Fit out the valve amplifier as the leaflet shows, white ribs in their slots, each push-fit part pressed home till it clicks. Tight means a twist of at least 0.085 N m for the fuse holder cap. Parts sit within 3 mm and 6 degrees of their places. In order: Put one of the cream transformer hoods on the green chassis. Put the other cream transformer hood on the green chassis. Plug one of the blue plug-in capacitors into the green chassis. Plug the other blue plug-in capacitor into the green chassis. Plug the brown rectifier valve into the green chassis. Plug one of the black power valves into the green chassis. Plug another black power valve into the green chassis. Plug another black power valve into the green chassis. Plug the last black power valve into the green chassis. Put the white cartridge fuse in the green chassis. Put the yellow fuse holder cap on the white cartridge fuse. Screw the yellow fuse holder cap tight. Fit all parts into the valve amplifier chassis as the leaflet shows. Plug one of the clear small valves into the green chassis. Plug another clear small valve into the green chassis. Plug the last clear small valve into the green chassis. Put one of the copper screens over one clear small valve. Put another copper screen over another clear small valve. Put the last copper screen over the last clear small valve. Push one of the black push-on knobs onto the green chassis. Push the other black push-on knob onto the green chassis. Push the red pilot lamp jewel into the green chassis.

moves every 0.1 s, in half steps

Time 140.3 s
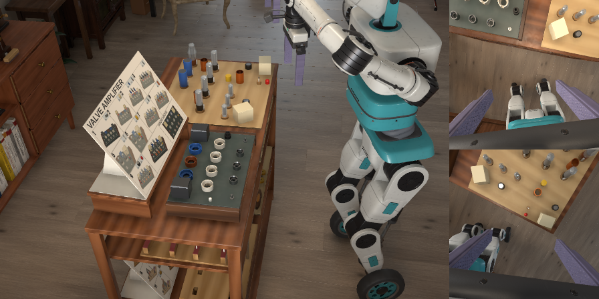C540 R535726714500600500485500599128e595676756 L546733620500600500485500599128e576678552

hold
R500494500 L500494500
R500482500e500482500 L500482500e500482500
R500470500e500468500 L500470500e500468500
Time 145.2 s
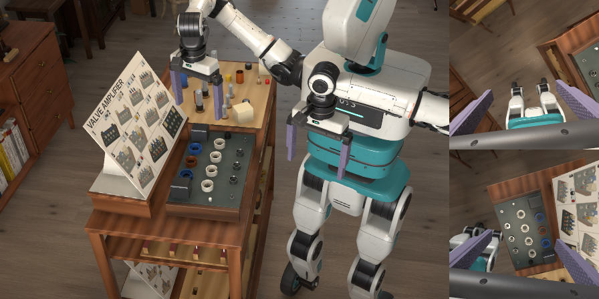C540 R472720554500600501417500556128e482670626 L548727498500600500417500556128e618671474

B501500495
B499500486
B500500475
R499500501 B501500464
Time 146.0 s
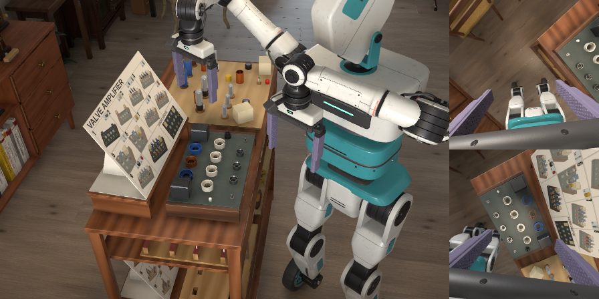C540 R470719580500600500430500572128e494670648 L533727510500600500430500571128e597671472

B500500427
B500500424
B500500422
B500500421
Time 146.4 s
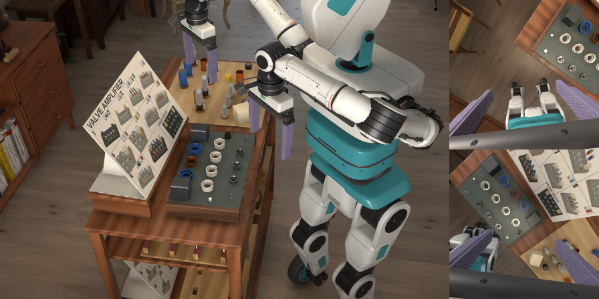C540 R472719605500600500446500584128e512670670 L521727524500600500446500584128e572671474

R500500500 B500500422
L499500502 B500500425
B500500430
L500500500 B500500435
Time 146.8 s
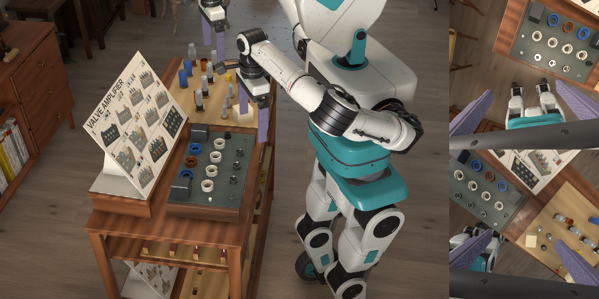C540 R483719636500600500469500595128e535670687 L509727545500600500469500595128e549671483

L500500498 B500500442
B500500450
R500500498 B500500460
L500500498 B500500470
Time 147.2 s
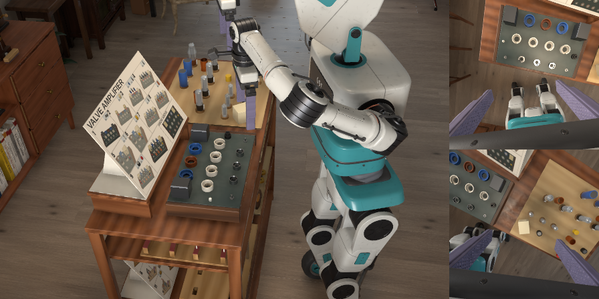C540 R493719653500600500484500599128e553670695 L505727559500600500484500599128e535671491

B500500480
R498500498 B500500491
R498500498 L500500498
hold
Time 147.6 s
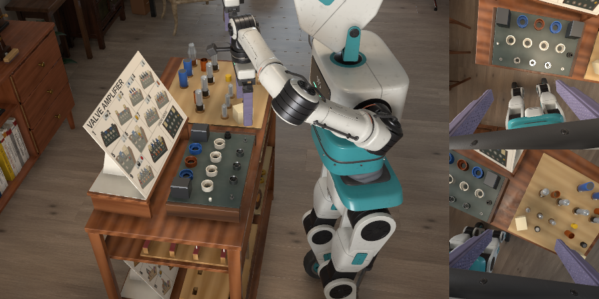C540 R496720656500600500488500599128e557670696 L504727562500600500488500599128e532671493

hold
hold
hold
hold
R500502496498502500500
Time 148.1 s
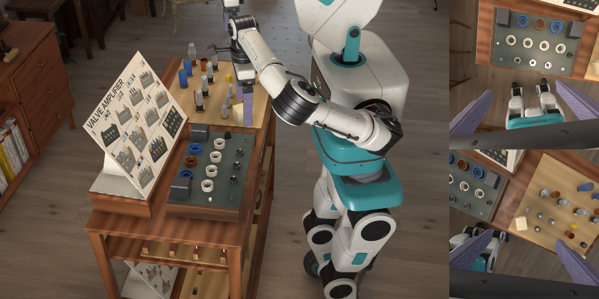C540 R496719656500600500488500599128e557670696 L504727562500600500488500599128e532671493

R501504492494504501500
R503506490488508499500e508504505
R503506486484510499500e512502505
R502506480482512500500e513506507
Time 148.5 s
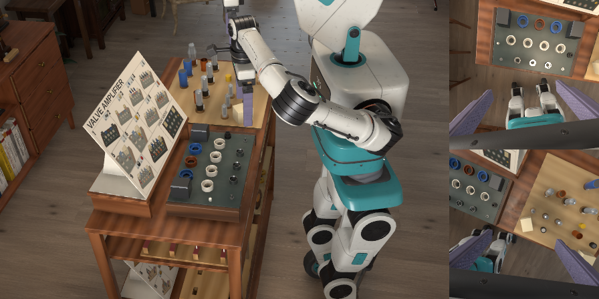C540 R496721654500600492493508599128e558671697 L504727562500600500488500599128e532671493

R504506474478516498500e513508511
R503506470474520496500e515510513
R501504466470522497500e517512513
R501500460465524495500e519516514
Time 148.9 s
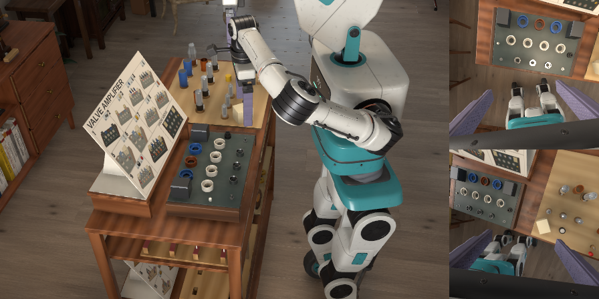C540 R497722647500596473508527596128e562673700 L504727562500600500488500599128e532671493

R498494456461528493500e521518516
R494488452457530492500e521520516
R490482451453534490500e522524518
R486474451449538486500e524528520
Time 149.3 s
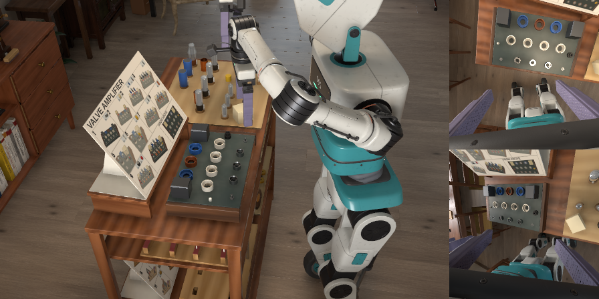C540 R496719637496583445531554579128e566677703 L504727562500600500488500599128e532671493

R480466454444540483500e522530518
R472456458442540479500e520534518
R465448467440542475500e518536519
R458444476435544469500e518538519
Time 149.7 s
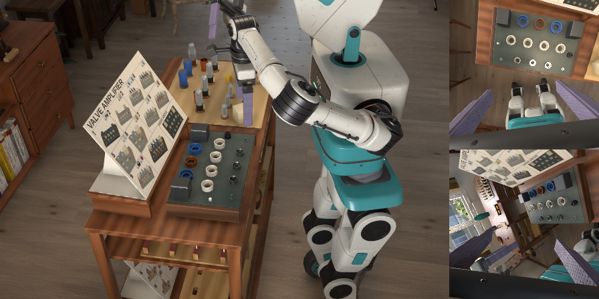C540 R490710628485554417560572536128e571684707 L504727562500600500488500599128e532671493

R449442486431546464500e516544519
R440442501428546460500e511546517
R433448514428544454500e509546515
R428458526425542448500e505546514
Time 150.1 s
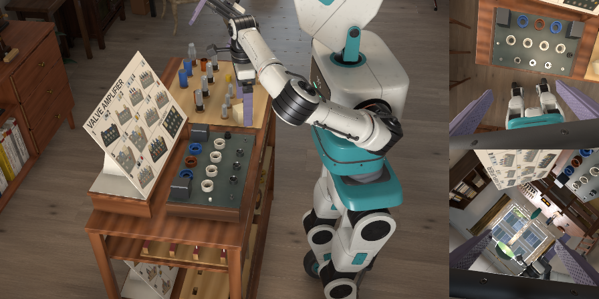C540 R477698628464514408582552476128e573694711 L504727562500600500488500599128e532671493

R423474539425540442500e501546512
R418496547424536436500e495546510
R416520549424534430500e487546507
R416548547421532422500e484544505
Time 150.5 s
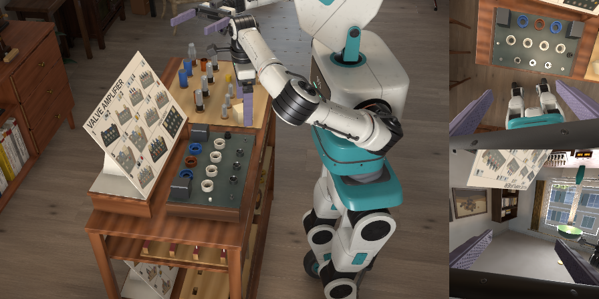C540 R460697637439488422579485440128e572704713 L504727562500600500488500599128e532671493

R416574549418532411500e482540504
R417594557413536401500e484536503
R430594570409540399500e488524501
R449578585412542409500
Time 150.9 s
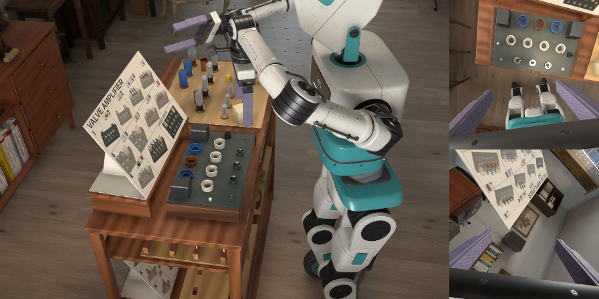C540 R444712648417495445534416457128e569711714 L504727562500600500488500599128e532671493

R468554595417544421500
R481532606422548432500
R494518613423552442500
R508510614423554450500
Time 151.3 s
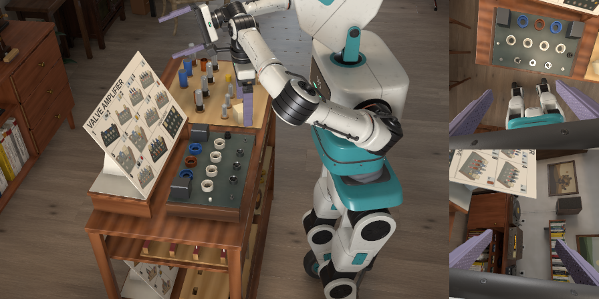C540 R438724671406523474471408525128e572711714 L504727562500600500488500599128e532671493

R522502619426558456500
R536504619428562458500
R548512614434562461500e520502500
R555520600447554464500e516518503
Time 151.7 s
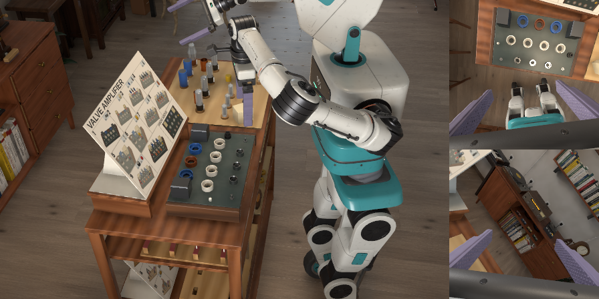C540 R445725696410544498472447580128e577710714 L504727562500600500488500599128e532671493

R555528582463544469500e508520501
R551532562476534472500e500518502
R548534548482528473500e498518502
R545530538486524477500e496518502
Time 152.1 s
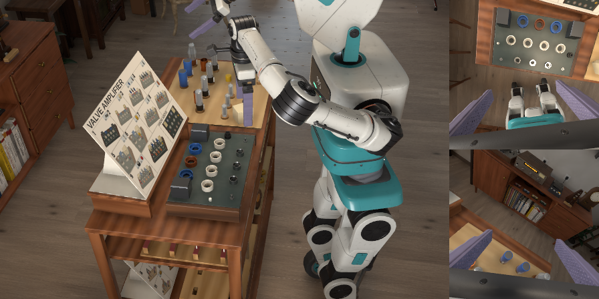C540 R457731711423563509488472595128e579714714 L504727562500600500488500599128e532672493

R545528532486520477500e494520501 Le498502502
R547526528486518477500e492516499
R546524522488518477500e492514501 Le498500500
R546524518488518479500e492512499
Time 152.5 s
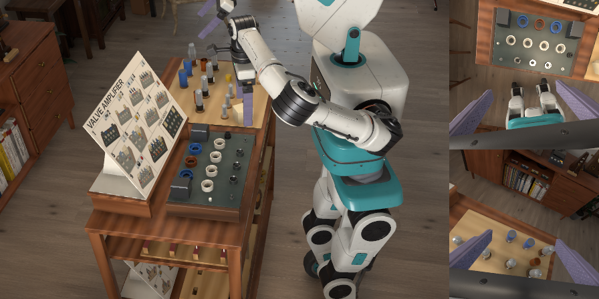C540 R467737717436576512498483599128e578718714 L504727562500600500488500599128e532672493

R543518512488514481500e492510499
R543518510488514481500e490512499
R541514507488512481500e488512499
R539512505490512483500e490510499
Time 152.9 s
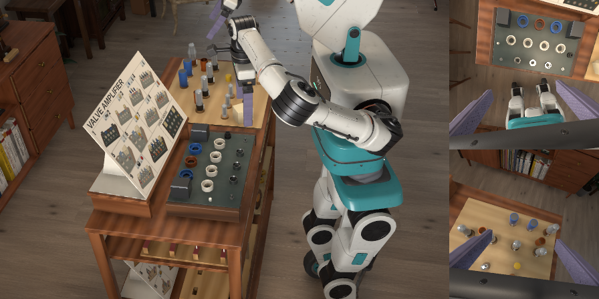C540 R475741719447584511506491599128e576721714 L504727562500600500488500599128e532672493

R534510503493510485500e490508499
R532510503493508487500e490508499
R530508501493508487500
R526506500493508489500
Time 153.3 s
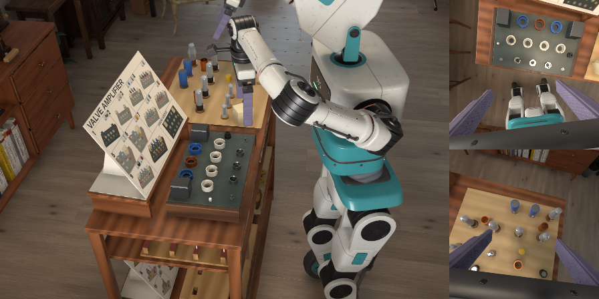C540 R483743720457590509512496599128e575722714 L504727562500600500488500599128e532672493

R522502500495506490500
R520502500495504490500e490504499
R516502499497504492500
R512502499497502494500
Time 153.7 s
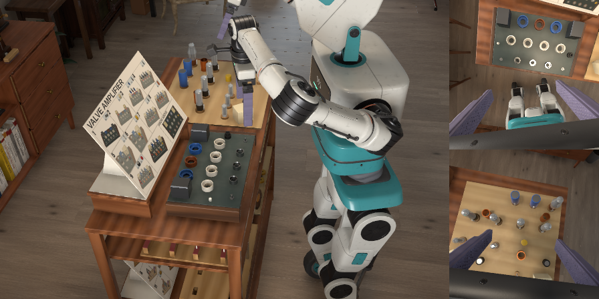C540 R488744720465593507517499599128e574723714 L504727562500600500488500599128e532672493

R508502499498502496500
R504500500
hold
hold
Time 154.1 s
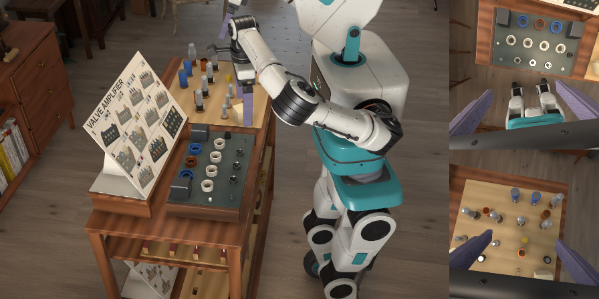C540 R489744720466594506518500598128e574723714 L504727562500600500488500599128e532672493

hold
E491500
E468498
E436497
E410495
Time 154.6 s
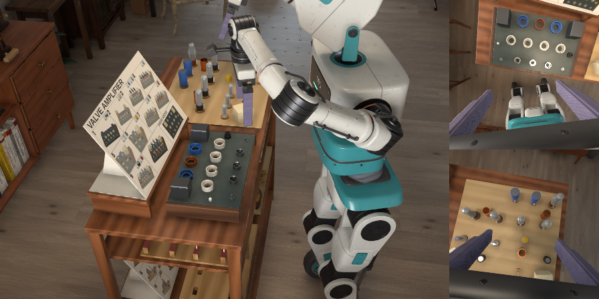C540 R489744720466594506518500598128e574723714 L504727562500600500488500599128e532672493

E401495
E414496
E444498
hold
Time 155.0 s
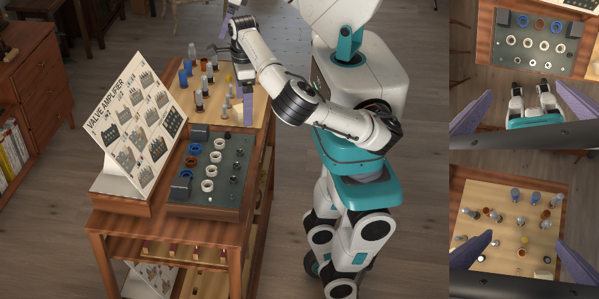C540 R489744720466594506518500598128e574723714 L504727562500600500488500599128e532672493

hold
hold
hold
hold
hold
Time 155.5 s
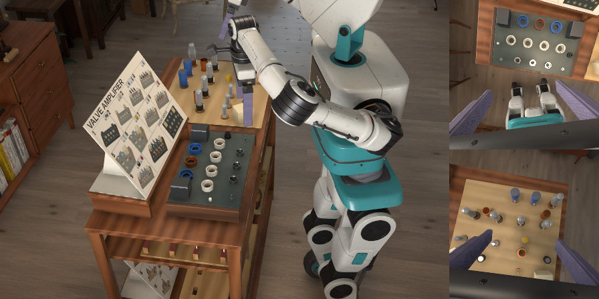C540 R489744720466594506518500598128e574723714 L504727562500600500488500599128e532672493

R506510484499506496500 L501504480
R510524466499514491500 L503508459
R515534448496522488500 L503510444
R519540436495526486500 L503512442e521510449
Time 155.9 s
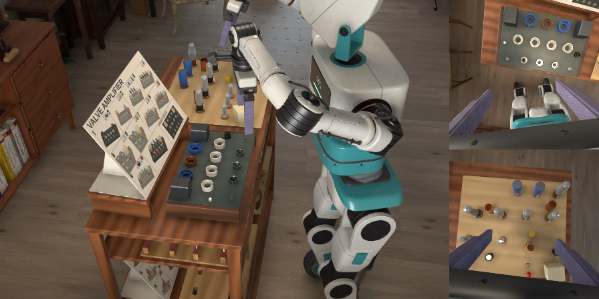C540 R492749711473596508530500595128e574722714 L505729553500600500488500599128e534674486

R521544432494530485500 L504512436
R521544432493530483460 L505512431
R519542433491530484460 L505516423
R516542433490530485460 L504518419
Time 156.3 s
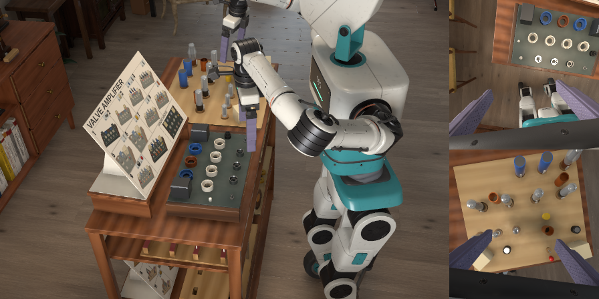C540 R496759696487599508551500586128e571720714 L506732537500600500488500599128e539678473

R517542434490530485500 L503516417e539524441
R519540433488530486460 L505516413e545524442
R519540433488530486476 L506516411e546528444
R518540431486530488500 L506518411e548532447
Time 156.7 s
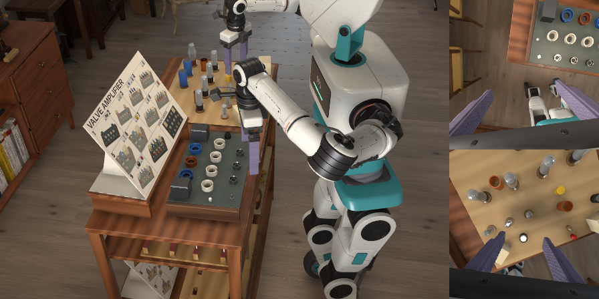C540 R499767684498600503567499574076e567717713 L507735521500600501488499599128e549684460

R517540430486530488500 L505518409e549534451
R517540430485532489500 L505518406e551534455
R516540428483532490500 L506518408
R516542428483530490500 L508518409
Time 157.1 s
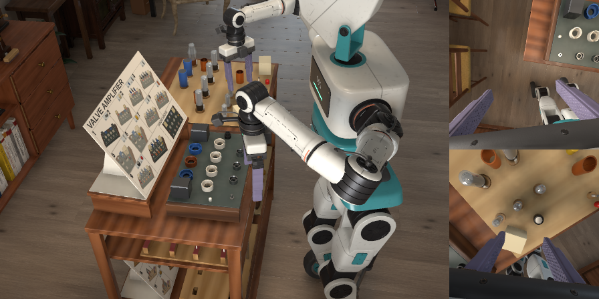C540 R504777666507599490584500554076e563715713 L508740498500600501488499599128e560692450

R515540434485526493500 L504518412
R513538442488522494500 L504518412
R509532460492516496500 L505516416
R504524478494508499500 L504516419
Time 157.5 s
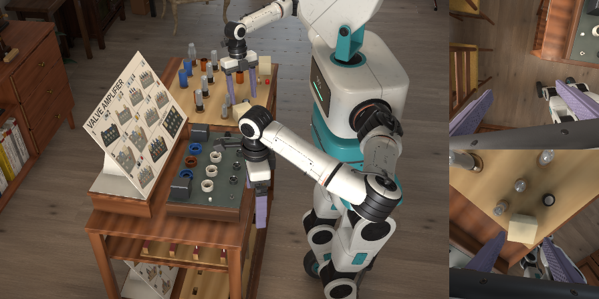C540 R506784655509598482591499542076e560715712 L509743479500600501488499599128e570699444

R501512492 L503514424
L506514428
R500500500500500500500 L505512433
L504512439e525506494
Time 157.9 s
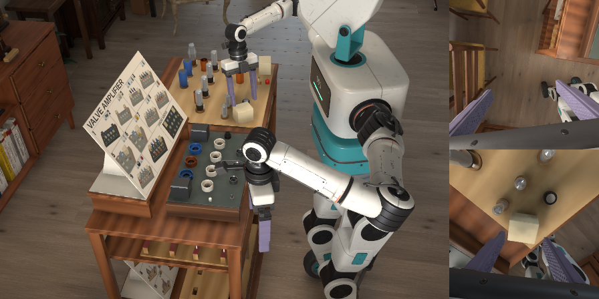C540 R506785655509598481591500541076e560715712 L511746464500600501488499599128e577704441

L502510447
L501508456
L501506473
hold
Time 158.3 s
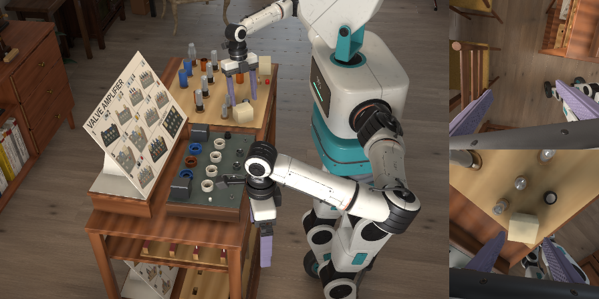C540 R506785655509598481591500541076e560715712 L511748456500600501488499599128e580705441

hold
hold
hold
R496524498500502500500 L500500500
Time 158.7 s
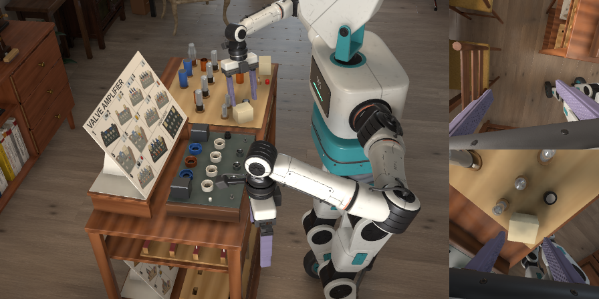C540 R506786655508598481591500541076e560715712 L511748456500600500488500599128e580705441

R495548496
R495554496
R497546500
R500536500
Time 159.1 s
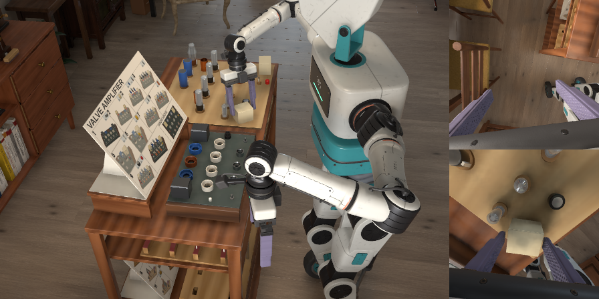C540 R505797654509598481592500540076e558716712 L511748456500600500488500599128e580705441

R500526500
R500514500
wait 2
R500500500500500500484
hold
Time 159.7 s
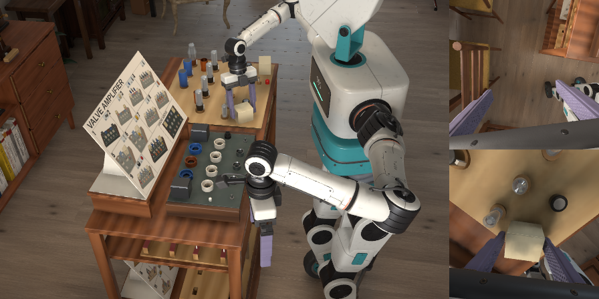C540 R505799654508598481592500540076e557716712 L511748456500600500488500599128e580705441

hold
hold
hold
hold
R499480498
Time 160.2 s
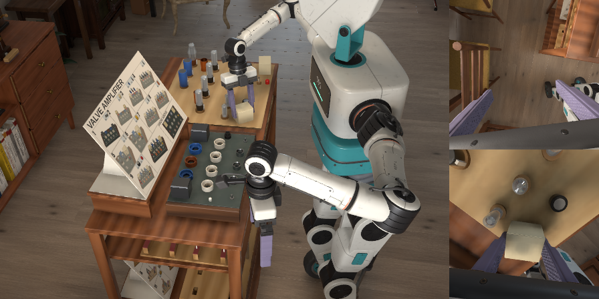C540 R505799654509598481591500540063e557716712 L511748456500600500488500599128e580705441

R499456496500502500500
R497434485
R494420470500504500500
R488422448500506500500
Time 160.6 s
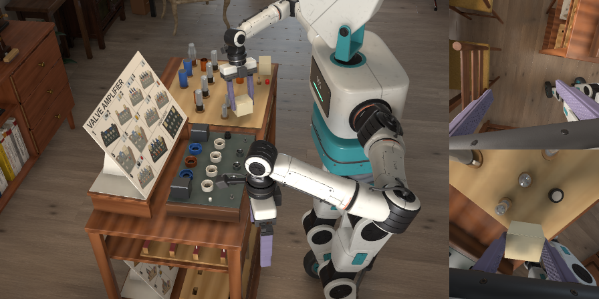C540 R504786651508598481592500539063e556714711 L511748457500600500488500599128e580705441

R484434428500508500500e445462480
R481452413499510498500
R477468404497514500500
R476484400497514500500
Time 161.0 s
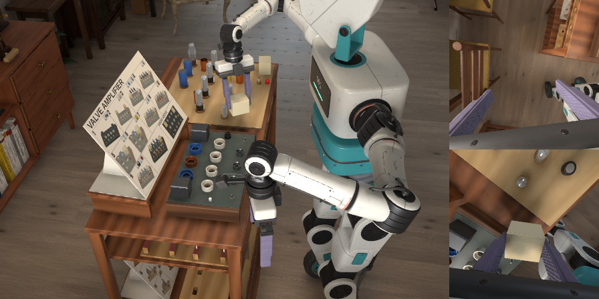C540 R500775633507598481595499531063e542706705 L511748456500600500488500599128e580705441

R475490398498514501500
R473494399498514501500e422466437
R469494400498516501500e428464431
R465494400498516501500
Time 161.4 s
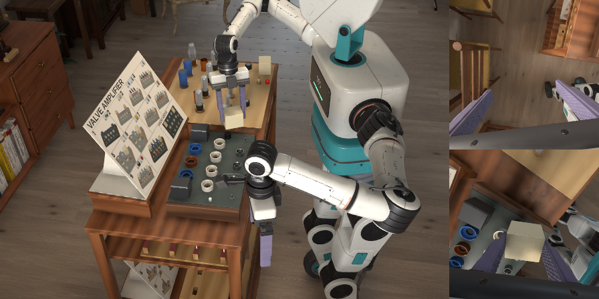C540 R494774611505598480598499520063e524698691 L511748456500600500488500599128e580704441

R461494403498514501500
R457494403498514501500
R454494406498516501500
R450494408498516501500e457488413
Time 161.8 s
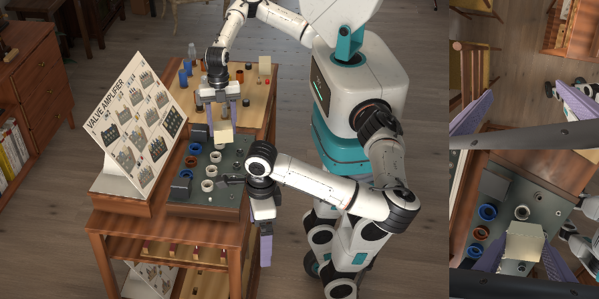C540 R485772590503598480600499509063e511695673 L511748456500600500488500599128e580705441

R447496410498516501500e463492411
R444496412498516501500e469496410
R440494415500514503500
R439494416500514503500
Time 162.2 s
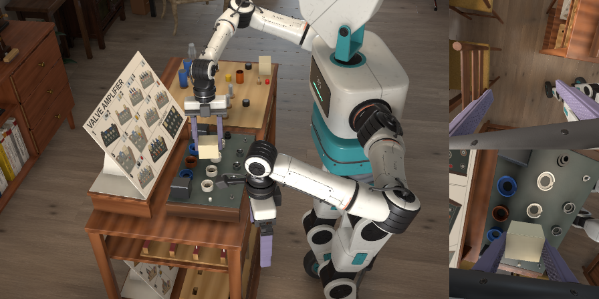C540 R474771571500598480600499498063e503694652 L511748456500600500488500599128e580705441

R439494416498514501500
R437494417498514501500
R438496421500514503500
R446498430500512503500
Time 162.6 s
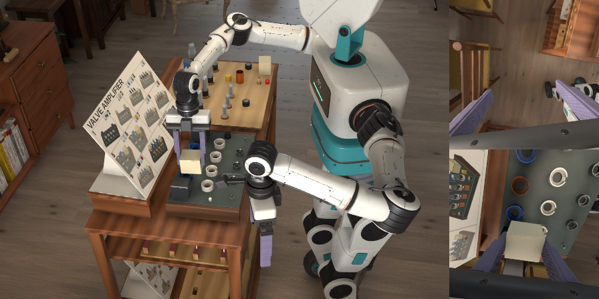C540 R461770552499598480599499487063e501698630 L511748456500600500488500599128e580705441

R456500443500508503500
R468504464500506503500
R480510482
R490508492
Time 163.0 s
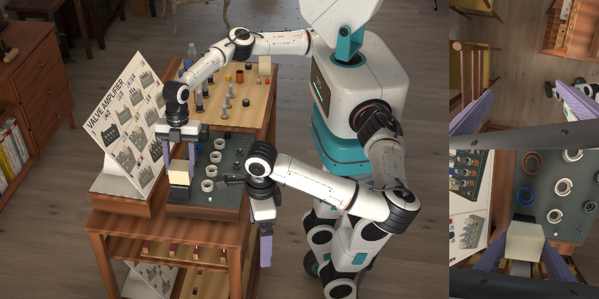C540 R454772543497598480598500483063e503703616 L511748456500600500488500599128e580705441

hold
hold
hold
R498506504500502500500
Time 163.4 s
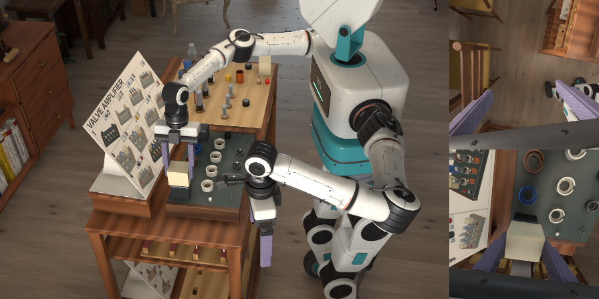C540 R453772543496598480598500483063e503703615 L511748456500600500488500599128e580705441

R498516504
R500530503
R498540501e500514503
R498542501e500512500
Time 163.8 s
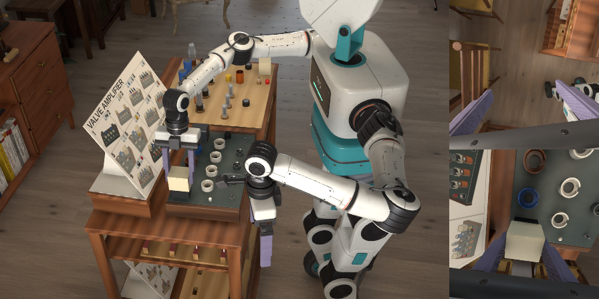C540 R453779544496598480598500482063e502706616 L511748456500600500488500599128e580705441

R500538500e500518503
R502534499e500518503
R500528500
R498518501
